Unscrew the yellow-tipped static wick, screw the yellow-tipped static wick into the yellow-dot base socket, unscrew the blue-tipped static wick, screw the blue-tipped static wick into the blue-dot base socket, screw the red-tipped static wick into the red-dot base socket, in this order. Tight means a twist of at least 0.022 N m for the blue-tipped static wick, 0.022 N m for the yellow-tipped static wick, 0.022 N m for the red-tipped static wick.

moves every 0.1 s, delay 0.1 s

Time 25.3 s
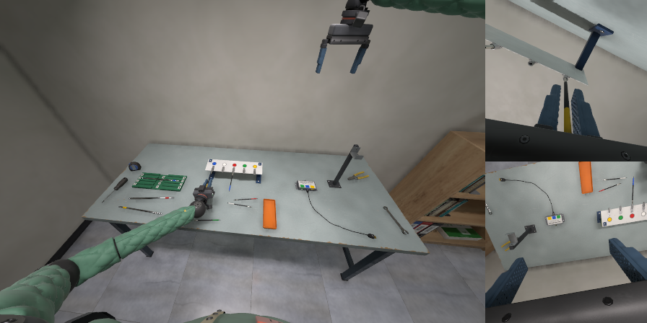C542 R582538410500600500400500505110e655500307 L447691420511508599401500511016e353647283

L499498499506500561500e500483528
L499498499506500560500
L498497499507500562500e503486526
L499497499506500562500
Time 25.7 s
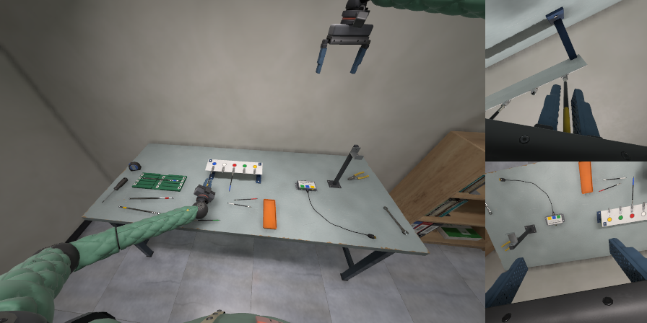C542 R582538410500600500400500505110e655501307 L447691420505505600437422507016e352641293

L500497500506499560500e505489523
L500497499507500561500
L500497499507500561500e505488522
L500498499506500561500
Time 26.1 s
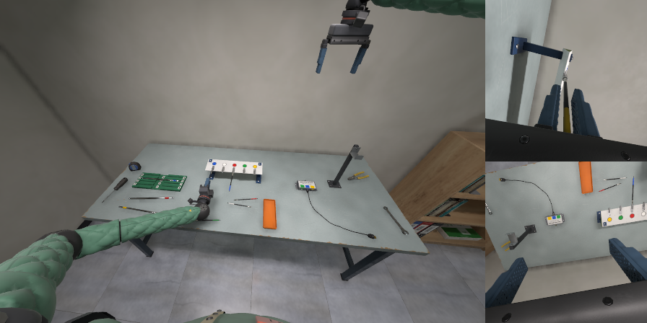C542 R582538410500600500400500505110e655500307 L447690420503498600518402497016e351635300

L501497500506500562500e504486521
L501497499506500561500
L501497499507500561500e503485519
L501499498507500560500
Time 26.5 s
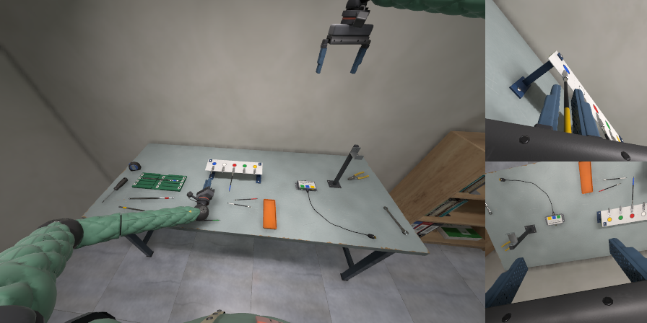C542 R582538410500600500400500505110e655500307 L447690420507493599587452490016e351629307

L501498499507500561500e502483519
L501499499506500561500
L501498500506500560500e501482518
L501500499506500561500
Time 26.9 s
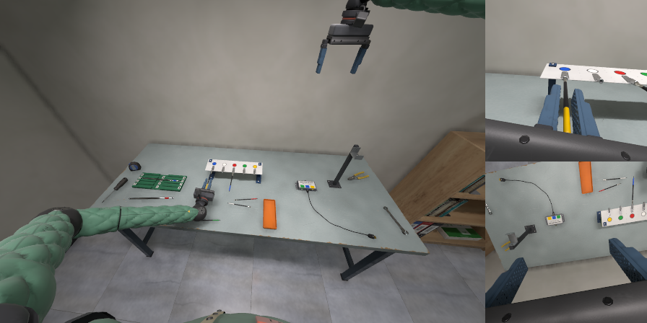C542 R582538410500600500400500505110e656500307 L448690420514492599593536490016e350621312

L501499499506500561500e503481519
L501499499506500558484
L501498499504500540500
L500499499502500517500
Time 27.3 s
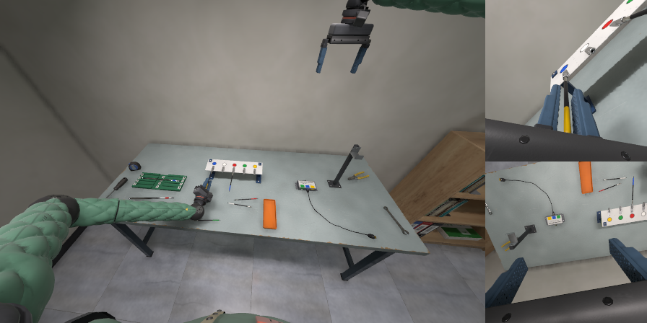C542 R582538410500600500400500505110e656500307 L448690420519496598536593496016e350614318

L500499499
L500498499500500498500
L500498499498500481500e505507500
L499498499496500459500
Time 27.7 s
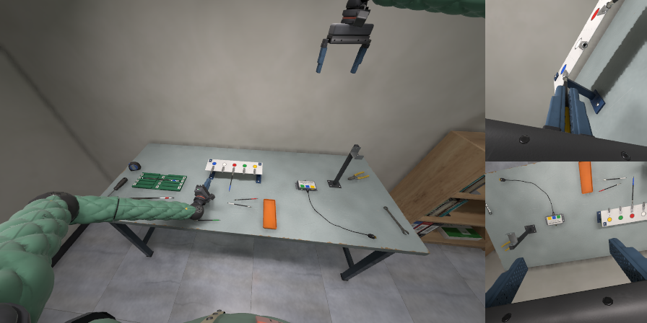C542 R582538410500600500400500505110e656500307 L448690420519497598529596497005e350613318

L499497499494500445500e506520491
L499497499494500441500
L498498499494500439500e507522489
L498498499494500439500
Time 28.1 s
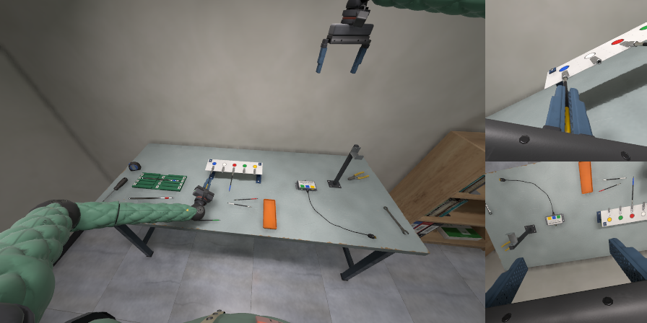C542 R582538410500600500400500505110e656500307 L448690420515492599588546490005e350622312

L498498499494500439500e507520490
L498498499494500439500
L498499499494500439500e507519489
L498499499494500438500
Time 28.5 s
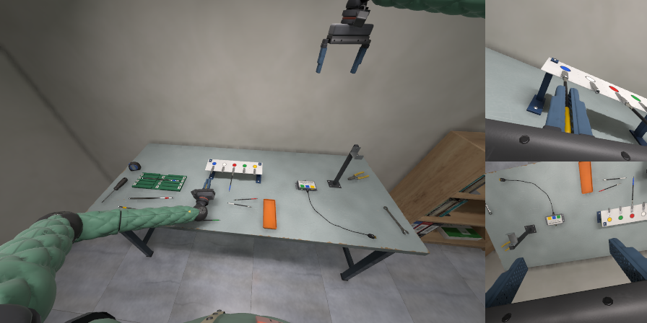C542 R582538410500600500400500505110e655500307 L447690420509492599595472489005e351628307

L498499499494500439500e506517488
L498500499494499438500
L499500499493499439500e505515487
L499500499494500439500
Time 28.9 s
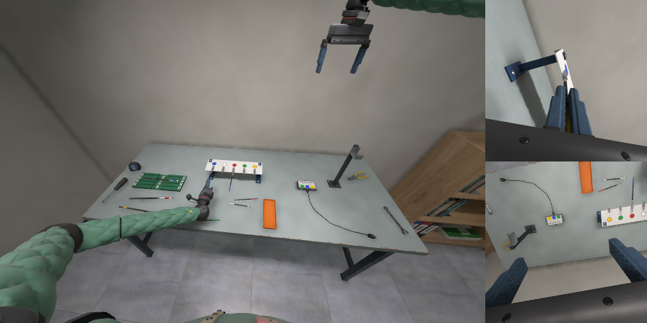C542 R582538410500600500400500505110e655500307 L447690420503497600528404497005e352636299

L499500499494500438500e504515486
L499500499493499438500
L500500499493499438500e504515484
L500500499494499438500
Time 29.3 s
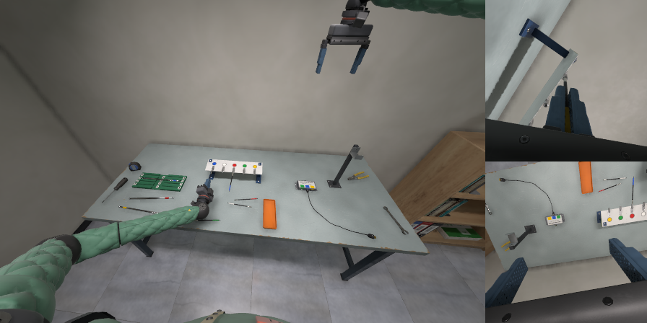C542 R582538410500600500400500505110e655501307 L447691420504505600444417506005e352642292

L500499499493500437500e506517482
L500499499493500439500e507517482
L501499499494500440500e509519481
L501499499494500440500
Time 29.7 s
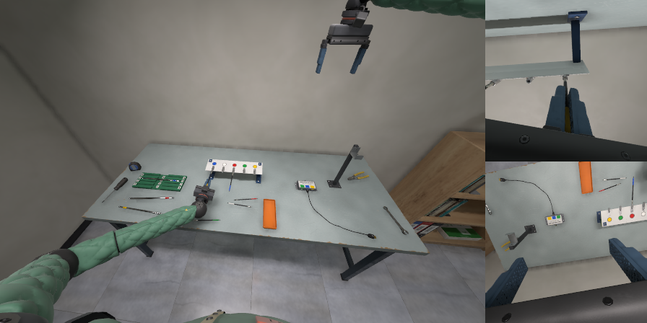C542 R582538410500600500400500505110e655501308 L447691420511508599401493511005e353648282

L501498499493500442500e515523478
L501498499494500443500e518524478
L500498499495500453511
L500498499497500473500
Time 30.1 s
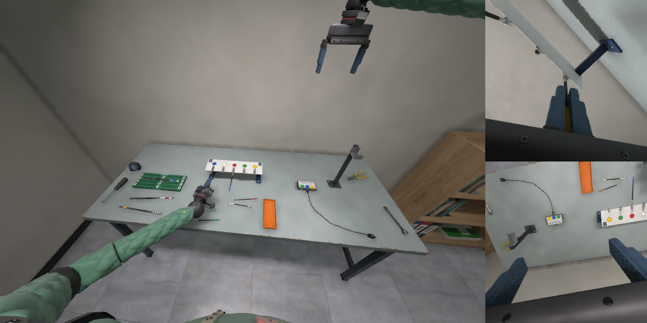C542 R582538410500600500400500505110e655501308 L448691420517506598427568509005e358657272

hold
hold
hold
hold
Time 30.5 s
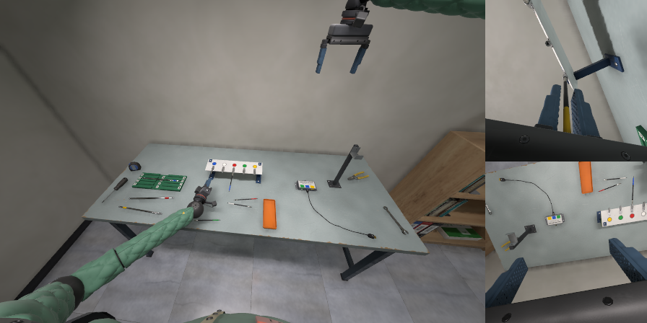C542 R582538410500600500400500505110e655501308 L448691420518505598438578507016e359659270

hold
hold
hold
L500499498
hold
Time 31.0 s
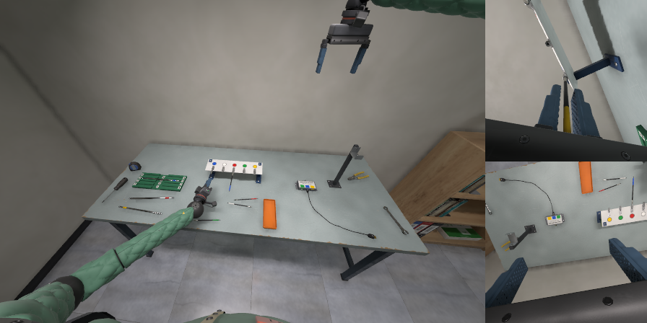C542 R582538410500600500400500505110e655501308 L448691420518505598438578507016e359659270

hold
hold
L499498499502500522500e495490517
L499499499505500544500
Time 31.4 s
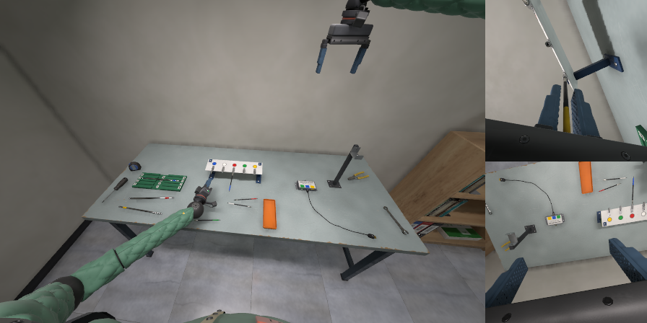C542 R582538410500600500400500505110e655501308 L448691420518506598431572508016e358657272

L498498500506500556500e488476533
L498500499506500558500
L497498500506500559500e494479531
L498499499506500561500
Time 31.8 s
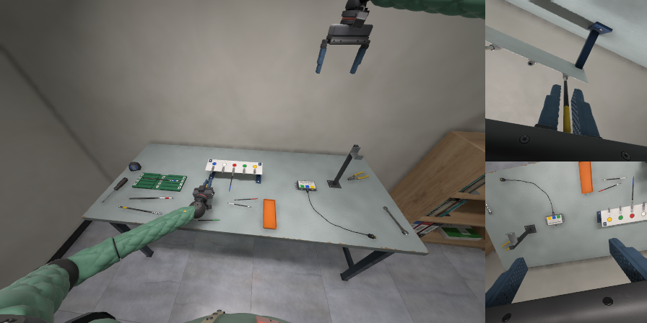C542 R582538410500600500400500505110e655501307 L447691420512508599401508511016e354650280

L499497500506500561500e500484529
L499498499506500562500e501485528
L498497499507500562500
L499498499507500563500e504488525
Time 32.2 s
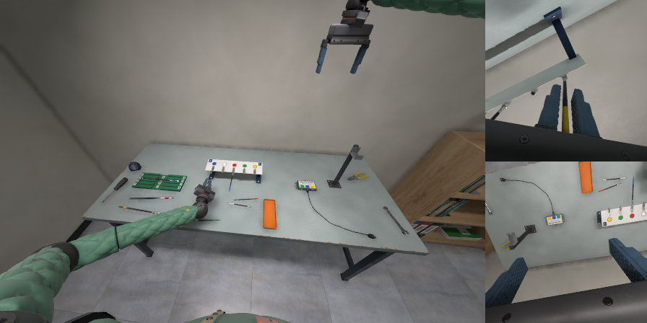C542 R582538410500600500400500505110e655500307 L447691420504505600439421507016e351641292

L500498499506500562500
L500497500506500561500e505488523
L500497499506500560500
L500496499507500560500e505487521
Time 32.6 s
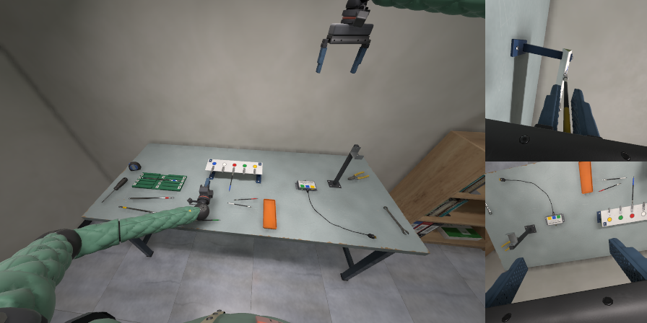C542 R582538410500600500400500505110e655500307 L447690420503498600522402498016e351635300

L501497499507500562500e504486521
L501497499507500561500
L501498499506500561500e503486519
L501498499506500562500
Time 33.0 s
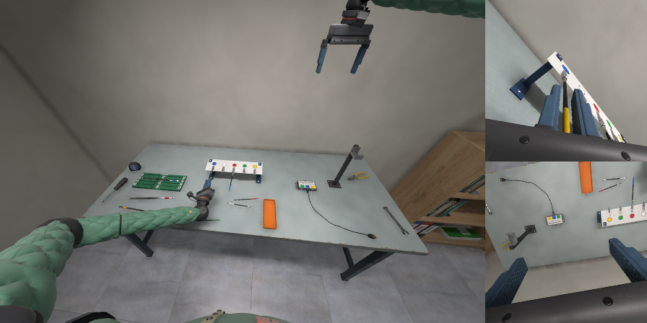C542 R582538410500600500400500505110e655500307 L447690419506493600584446491016e351631305

L501498500507500562500e502483519
L501499498507500562500
L500498499507500562500e502482518
L501499499506500562500
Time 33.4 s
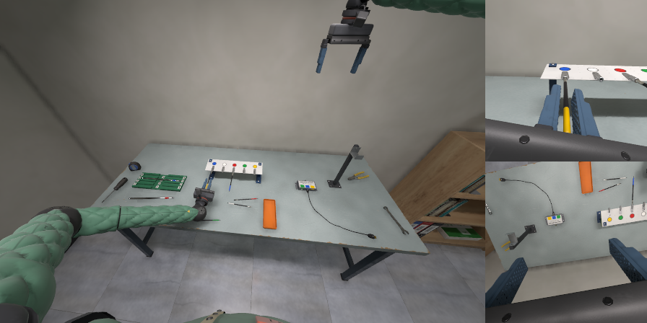C542 R582538410500600500400500505110e656500307 L448690419514492599591541490016e350621312

L501499499506500561500e503480519
L501500499506500559484
L501499499505500545500
L501499499502500522500
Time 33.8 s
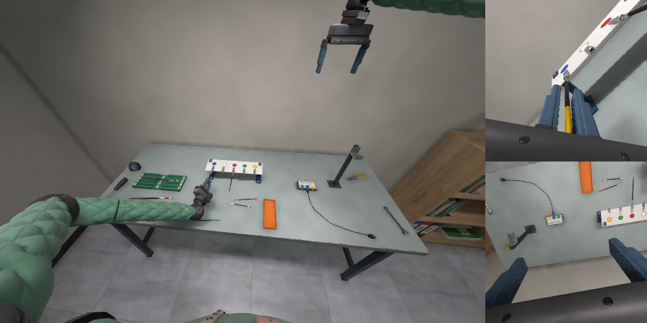C542 R582538410500600500400500505110e656500307 L448690419519496598534594497015e350614317

hold
L500498499
L500498499499500485500e505506501
L500497499496500463500
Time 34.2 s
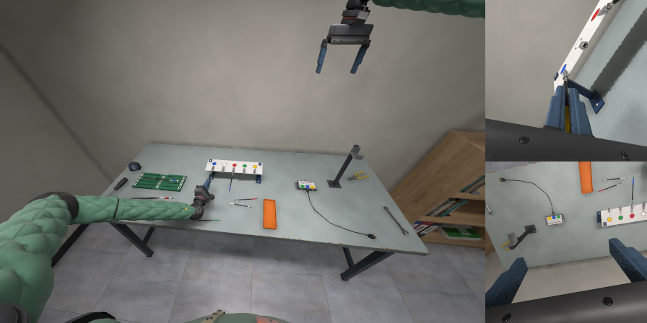C542 R582538410500600500400500505110e656500307 L448690419519497598536593496005e350614317

L499497499494500446500e505520491
L499497499494500440500
L499497499494500438500e507522489
L499497499494500438500
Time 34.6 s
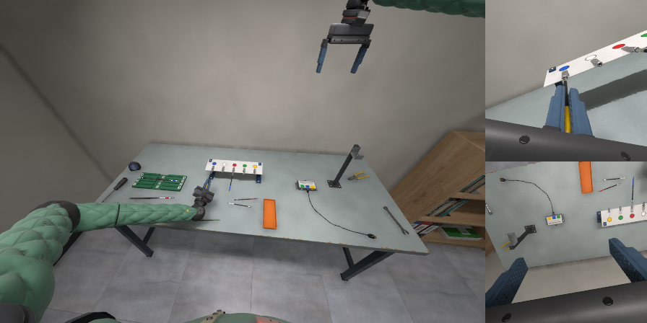C542 R582538410500600500400500505110e656500307 L448690419514492599592537490005e350622312

L498497499494500439500e507520490
L498498499494500438500
L498498499494500438500e507519489
L498498499494500438500
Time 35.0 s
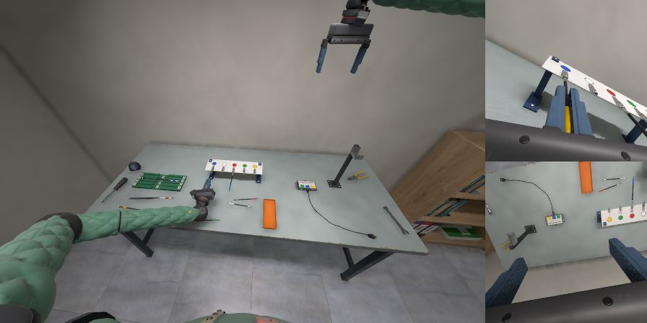C542 R582538410500600500400500505110e656500307 L447690419507492599587452490005e351629306

L498499499494500439500e506517489
L498499499494499438500
L499499499494500439500e504515487
L499500499494500438500
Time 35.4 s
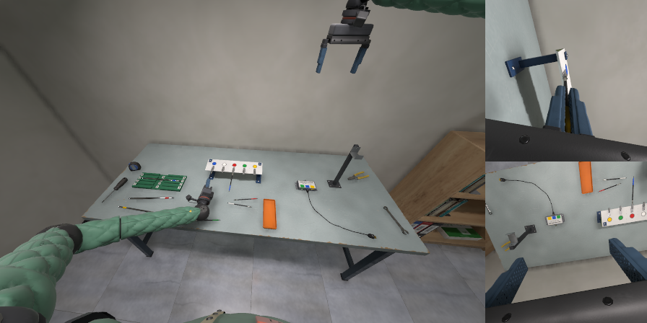C542 R582538410500600500400500505110e655500307 L447690420503498600519402498005e351635299

L499500499494499438500e504515486
L499500499494499438500
L499500499493500439500e504514484
L500500499494500439500
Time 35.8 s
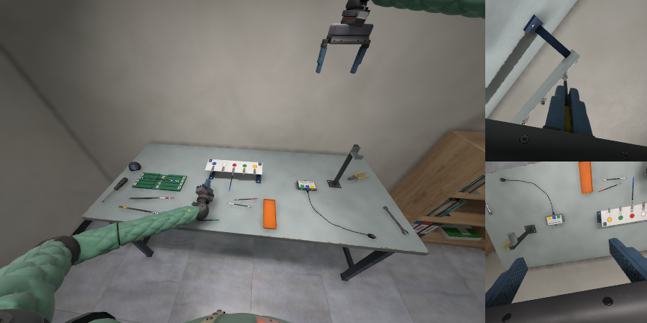C542 R582538410500600500400500505110e655501307 L447691420505506600436423507005e351641292

L500499499493499438500e506516482
L500499499493499438500
L500499499494500439500e508519481
L501499499494499439500
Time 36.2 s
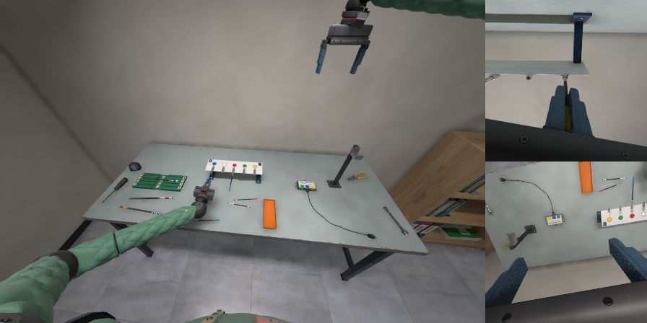C542 R582538410500600500400500505110e655501308 L447691420512508599401501511005e353648282

L501498499493499442500e514522479
L501498499494500443500e518524478
L500498499495500451511
L500498499497499471500
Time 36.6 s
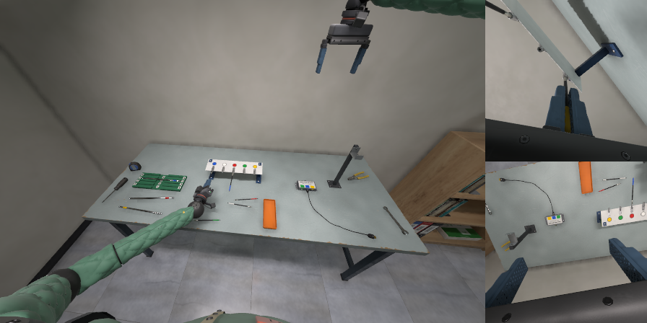C542 R582538410500600500400500505110e655501308 L448691420518506598432572508009e358657272

hold
L501499499500500499500
hold
hold
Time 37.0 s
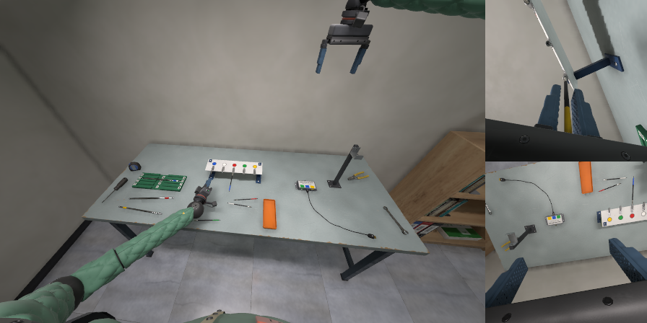C542 R582538410500600500400500505110e655501308 L448691420518505598438578507016e359659270

hold
hold
L499499499502500522500e494489518
L499499499505500544500
L498498500506500556500e487476532
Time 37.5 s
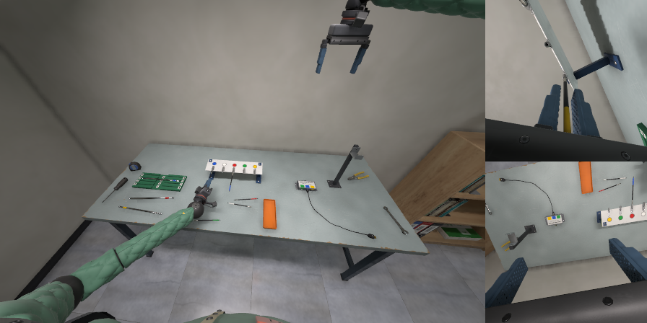C542 R582538410500600500400500505110e655501308 L448691420516506598424564508016e356654275

L498500499506500558500
L498499500506500559500e494479531
L499499499506500560500
L498497499506500560500e499483528
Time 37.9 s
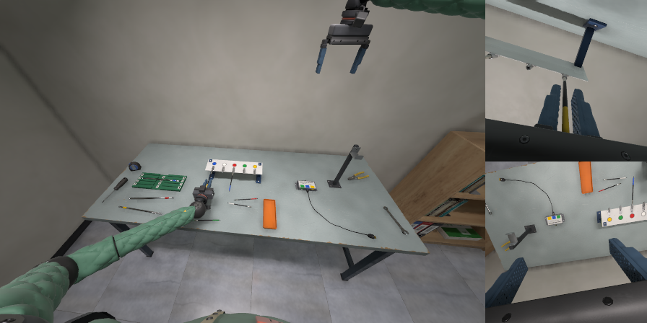C542 R582538410500600500400500505110e655501307 L447691420510508599402486511016e352646285

L498498498506500561500
L498497499506500561500e503487526
L500498499506500562500
L500497500507500562500e505488524
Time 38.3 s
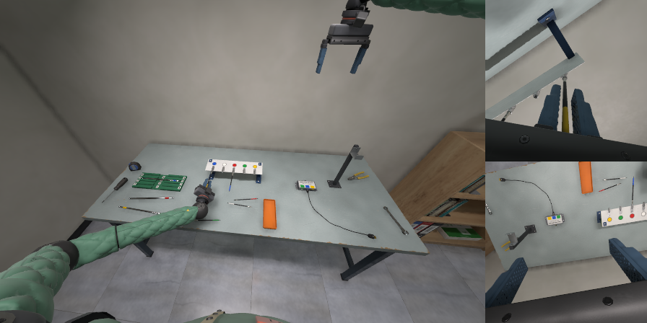C542 R582538410500600500400500505110e655501307 L447691419504504600449414506016e351639294

L500498499506500560500
L500497499506499561500e505487522
L500497499507500562500
L501497500507500561500e504487521
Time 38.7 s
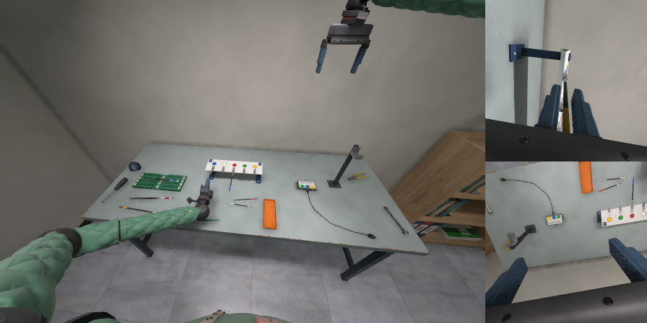C542 R582538410500600500400500505110e656501307 L447690419503497600533406497016e351634302

L500498499506500561500
L501497499506500561500e503485519
L501498499506500562500
L501498499507500561500e502483519
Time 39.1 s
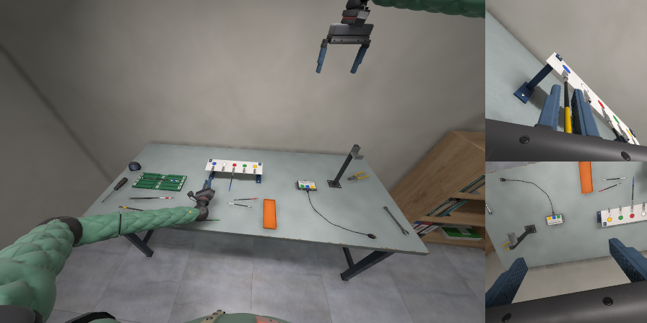C542 R582538410500600500400500505110e656500307 L447690419508492599593464490016e351627308

L501499498507500562500
L501498499506500562500e501481518
L501499499506500561500
L501499500506500561500e503480519
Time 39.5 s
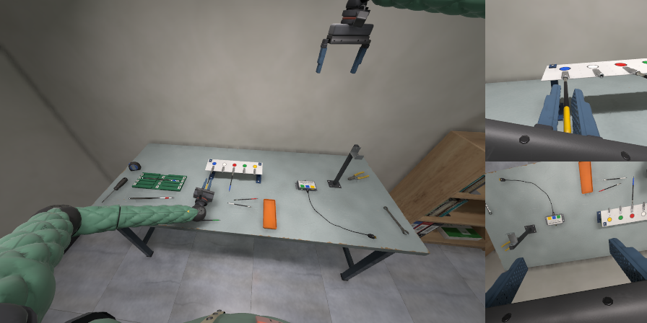C542 R582538410500600500400500505110e656500307 L448690419514492599591540490016e350621312

L501500499506500559484
L501499499504501544500
L500499499502501521500
hold
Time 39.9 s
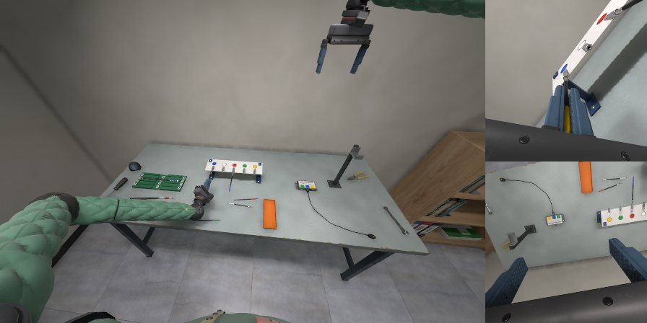C542 R582538410500600500400500505110e656500307 L448690419519497598532595496006e349613318

L500498499500500500500
L500498499498500486500e505505502
L500497499496500463500
L500497499495500446500e506521491
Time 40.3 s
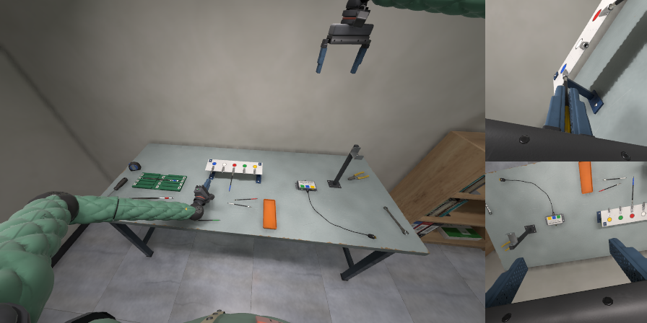C542 R582538410500600500400500505110e656500307 L448690419519497598537593496005e350613318

L499497499494500440500
L499497499494500440500e507521490
L499497499494500439500
L498497499494500438500e507521489
